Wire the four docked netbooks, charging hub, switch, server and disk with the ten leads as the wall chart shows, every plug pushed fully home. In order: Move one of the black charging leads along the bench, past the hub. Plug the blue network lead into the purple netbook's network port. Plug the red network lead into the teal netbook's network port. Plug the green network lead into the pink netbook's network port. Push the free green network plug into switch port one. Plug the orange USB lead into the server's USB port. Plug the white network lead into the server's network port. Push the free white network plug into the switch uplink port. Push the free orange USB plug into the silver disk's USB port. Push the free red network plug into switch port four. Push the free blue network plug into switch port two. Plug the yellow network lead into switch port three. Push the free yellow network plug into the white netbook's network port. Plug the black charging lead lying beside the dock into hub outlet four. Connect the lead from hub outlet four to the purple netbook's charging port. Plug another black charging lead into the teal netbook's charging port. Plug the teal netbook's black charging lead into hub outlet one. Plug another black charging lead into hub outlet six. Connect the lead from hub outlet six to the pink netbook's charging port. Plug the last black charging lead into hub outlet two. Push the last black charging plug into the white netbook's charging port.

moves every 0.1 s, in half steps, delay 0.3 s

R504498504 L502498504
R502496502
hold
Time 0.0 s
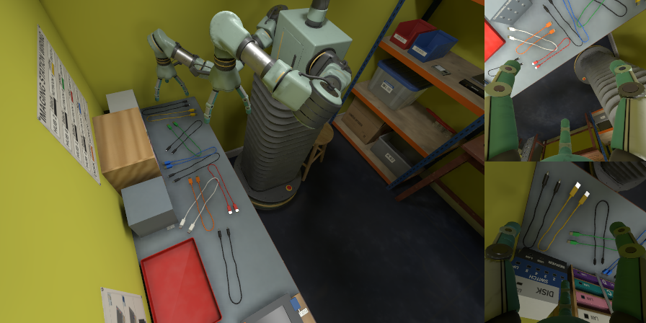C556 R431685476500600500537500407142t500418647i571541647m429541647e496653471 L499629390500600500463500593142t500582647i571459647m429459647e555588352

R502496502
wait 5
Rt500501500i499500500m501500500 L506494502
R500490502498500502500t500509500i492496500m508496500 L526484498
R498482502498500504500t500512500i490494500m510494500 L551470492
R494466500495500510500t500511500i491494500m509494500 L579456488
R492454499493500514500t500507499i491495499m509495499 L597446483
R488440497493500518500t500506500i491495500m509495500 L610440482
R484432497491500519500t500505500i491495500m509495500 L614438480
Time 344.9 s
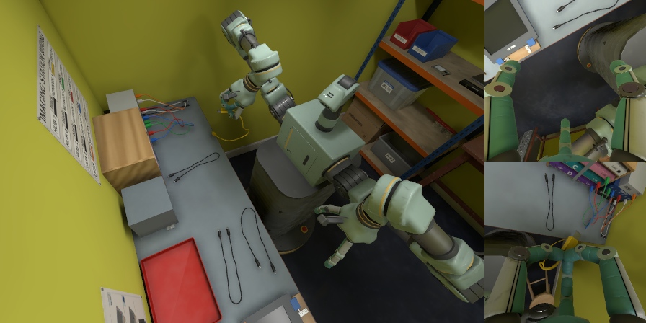C556 R503646404456589513481477595001t500489632i506501630m495507633e507601463 L580650292500600500452500587142t500582647i571459647m429459647e634627267

R511462455500474500500
R508476473
hold
R500494498498498500500
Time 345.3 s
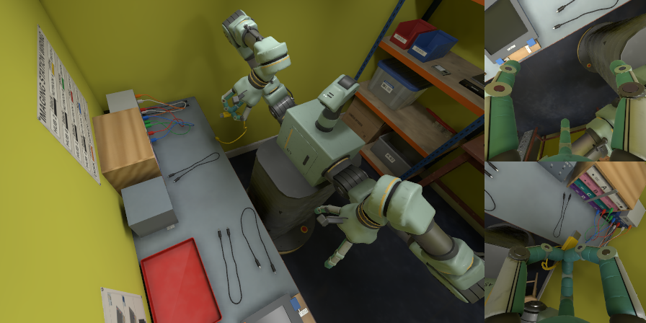C556 R505638393455589503461477589001t500489632i506501630m495507633e509598456 L580650292500600500452500587142t500582647i571459647m429459647e634627267

hold
hold
hold
hold
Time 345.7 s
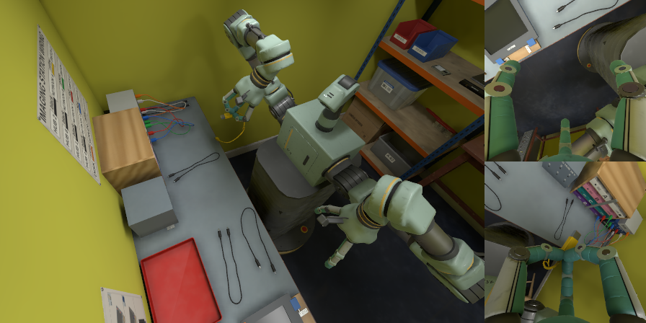C556 R506635389455589500455477586001t500489632i506501630m495507633e510597454 L580650292500600500452500587142t500582647i571459647m429459647e634627267

hold
R500500506
hold
hold
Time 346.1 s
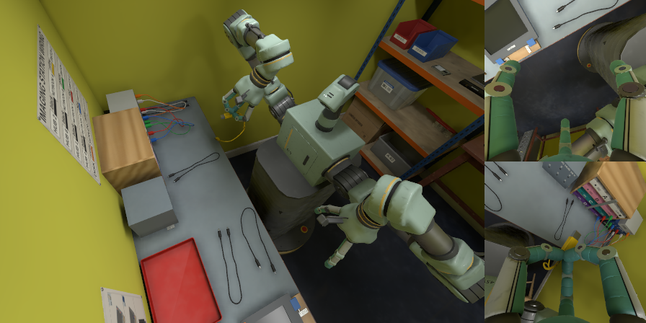C556 R506635389455589499455478586001t500489632i506501630m495507633e510597454 L580650292500600500452500587142t500582647i571459647m429459647e634627267

hold
hold
hold
hold
hold
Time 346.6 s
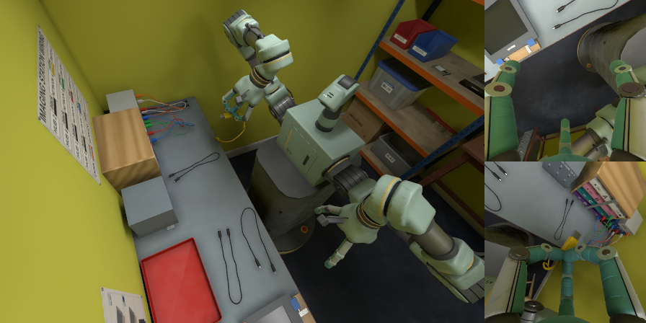C556 R506636389455589500455478586001t500489632i506501630m495507633e510597454 L580650292500600500452500587142t500582647i571459647m429459647e634627267

R470496498
R438494492
R399494487500498502500
R373492483
R355492486498496502500
R346492491
R342492499498496504500
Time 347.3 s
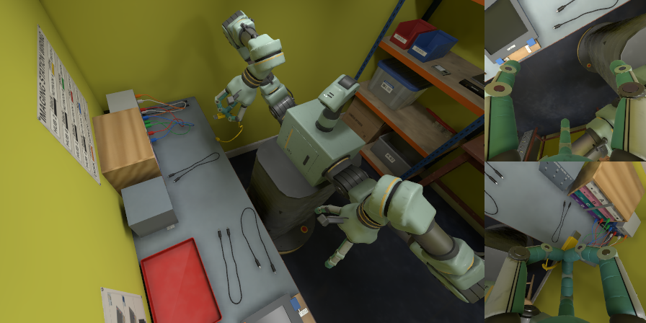C556 R498635387455589499455478586001t500489632i506501630m495507633e508598454 L580650292500600500452500587142t500582647i571459647m429459647e634627267

R341494507
R342494519498496506500
R344494527
R345498541498496506500
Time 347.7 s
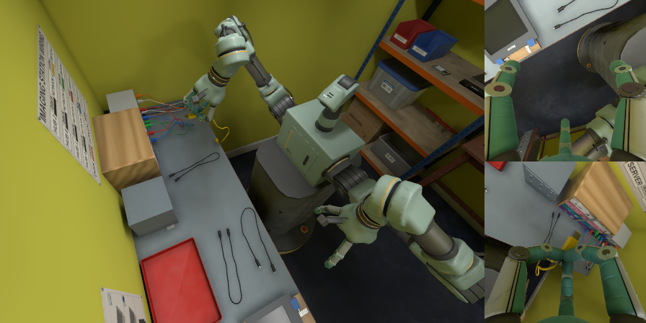C556 R473634385455589498453478586001t500489632i506501630m495507633e503602453 L580650292500600500452500587142t500582647i571459647m429459647e634627267

R350506553498496506500
R366520575498496506500
R389536596498496506500
R423556617
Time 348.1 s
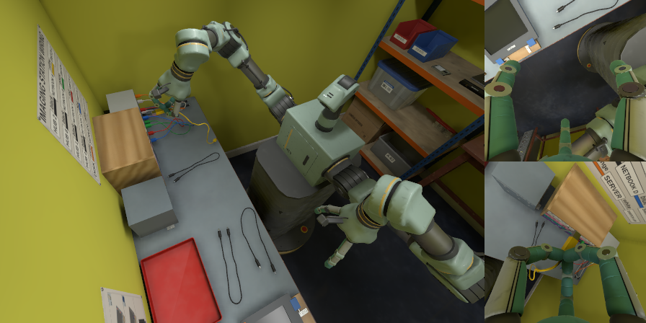C556 R450634387454589497452478585001t500489632i506501630m495507633e498607452 L580650292500600500452500587142t500582647i571459647m429459647e634627267

R457570629498496504500e482572615
R486580633498496504500
R504584635498496504500
R514586635498496504500
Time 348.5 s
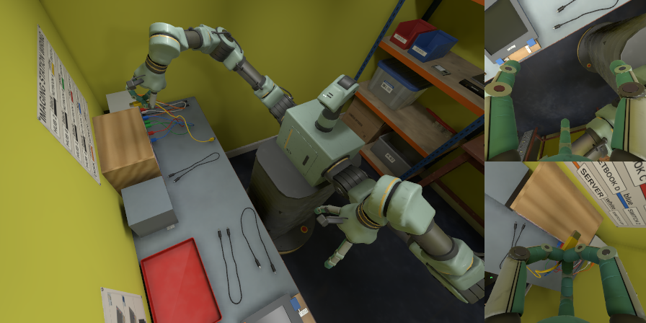C556 R427639402452587494450478584001t500489632i506501630m496507633e493614459 L580650292500600500452500587142t500582647i571459647m429459647e634628267

R518586634
R518588634498496502500
R515592629498496502500
R507596627498496502500
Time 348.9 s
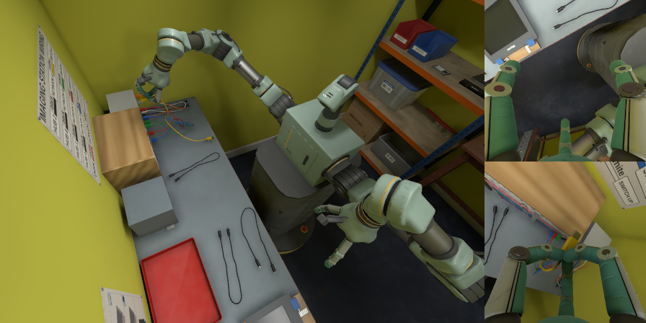C556 R426653424450586492449478583001t500489632i506501630m496507633e494628482 L580650292500600500452500587142t500582647i571459647m429459647e635628267

R497602620498496502500
R484612607
R469618592498498502500
R455620571500498502500
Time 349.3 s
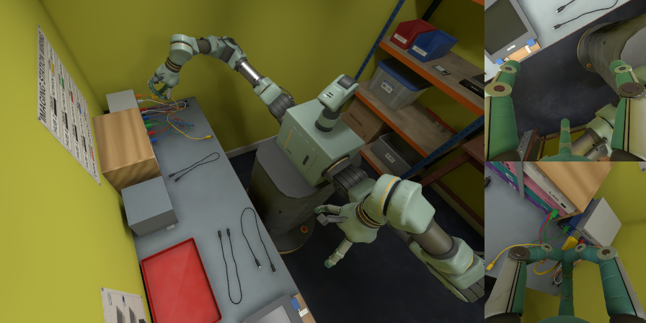C556 R428668445449585490447478582001t500489632i506501630m496507633e500644501 L580650292500600500452500587142t500582647i571459647m429459647e634628267

R446614552500498502500
R443604534500498502500
R444592520
R445574506
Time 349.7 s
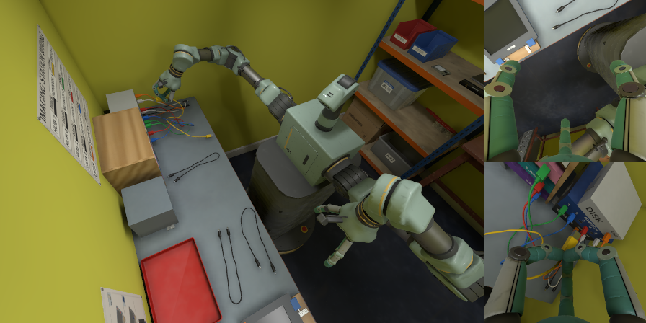C556 R423687461448585488446479582001t500489632i506501630m496507633e506658510 L580650292500600500452500587142t500582647i571459647m429459647e634628267

R450558496
R459542489
R469528488e478492476
R481514491e485490483
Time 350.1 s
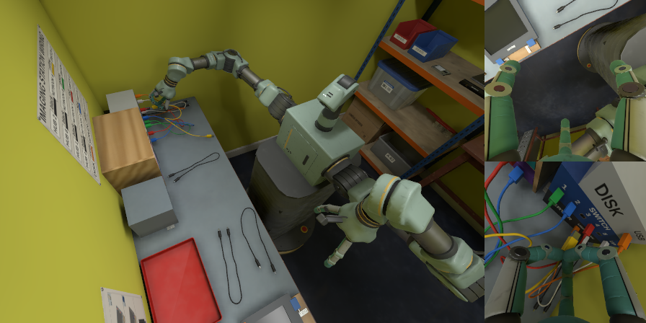C556 R414703465448585487446479581001t500489632i506501630m496507633e504661509 L580650292500600500452500587142t500582647i571459647m429459647e634627267

hold
hold
hold
hold
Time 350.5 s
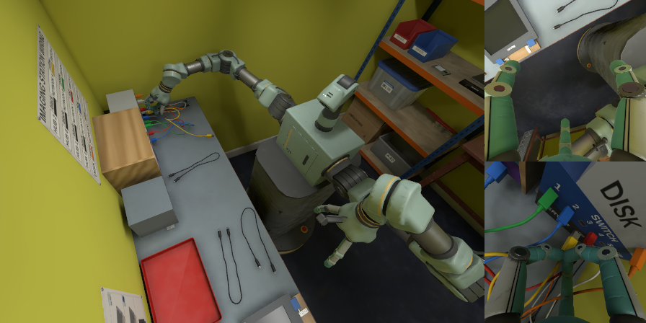C556 R407710464448585487446479581001t500489632i506501630m496507633e500660505 L580650292500600500452500587142t500582647i571459647m429459647e634627267

hold
hold
R504496498
R504496496
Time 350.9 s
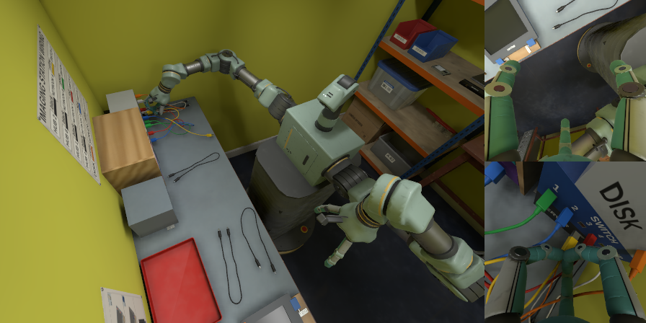C556 R407710464448584487446479581001t500489632i506501630m496507633e500660505 L580650292500600500452500587142t500582647i571459647m429459647e634627267

hold
hold
hold
R502496500
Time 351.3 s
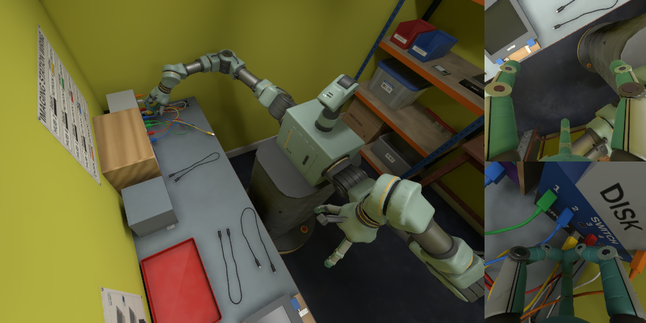C556 R407710463448584487446479581001t500490632i506501630m496507633e500660505 L580650292500600500452500587142t500582647i571459647m429459647e634627267

hold
hold
hold
hold
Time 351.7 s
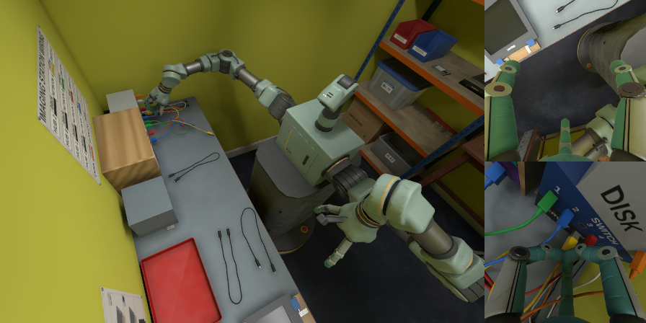C556 R407710463448584487446479581001t500490632i506501630m496507633e500660505 L580650292500600500452500587142t500582647i571459647m429459647e634627267

hold
R500496498498500502500
R498494498496500504500
R496494496494500506500
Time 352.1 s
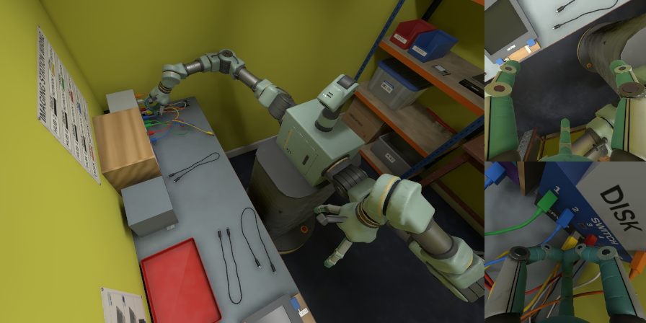C556 R407710463448584487446479581001t500490632i506501630m496507633e500660505 L580650292500600500452500587142t500582647i571459647m429459647e634627267

R494494496494500506500
R494494494494500506500
R492496495
R494498496
